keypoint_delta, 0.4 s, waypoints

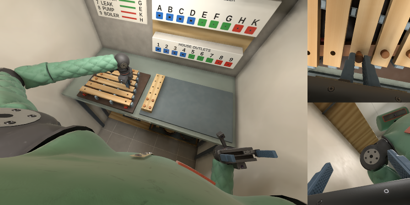R 304 411 57, -11 -98 -17, -99 12 -8, 110. L -181 680 565, 0 100 -1, 32 0 95, 16. Base. Camera 1631, 0 85 52, 100 0 0

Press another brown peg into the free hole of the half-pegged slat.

R500500499 L501531498494499487504499517 B500500500
